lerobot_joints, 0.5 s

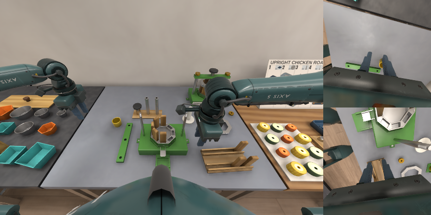R joints 102 44 -104 127 -88 79 -9, 346 -139 153, 1 1 -100, 100 1 1, 28. L joints 105 61 -112 95 -83 81 -59, 476 355 151, 0 0 -100, 100 -1 0, 31. Torso joints 444. Base. Head 0 43. Camera 112 0 527, 73 0 -68, 0 -100 0
{"right_j1.pos": 101.5, "right_j2.pos": 44.1, "right_j3.pos": -104.3, "right_j4.pos": 127.3, "right_j5.pos": -87.6, "right_j6.pos": 79.5, "right_j7.pos": -8.8, "right_grip.pos": 25, "left_j1.pos": 105.3, "left_j2.pos": 61.3, "left_j3.pos": -112.2, "left_j4.pos": 94.6, "left_j5.pos": -83.4, "left_j6.pos": 80.5, "left_j7.pos": -59.4, "left_grip.pos": 28, "t1.pos": 443.8, "forward.pos": 0.0, "left.pos": 0.0, "turn_left.pos": 0.0, "pan.pos": -0.1, "tilt.pos": 43.0}

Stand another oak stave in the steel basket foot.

{"right_j1.pos": 99.6, "right_j2.pos": 75.5, "right_j3.pos": -110.0, "right_j4.pos": 136.0, "right_j5.pos": -96.4, "right_j6.pos": 80.8, "right_j7.pos": -31.9, "right_grip.pos": 25, "left_j1.pos": 104.9, "left_j2.pos": 61.3, "left_j3.pos": -112.4, "left_j4.pos": 94.5, "left_j5.pos": -83.6, "left_j6.pos": 80.0, "left_j7.pos": -59.4, "left_grip.pos": 28, "t1.pos": 447.1, "forward.pos": 0.0, "left.pos": 0.1, "turn_left.pos": 0.0, "pan.pos": -0.1, "tilt.pos": 43.0}
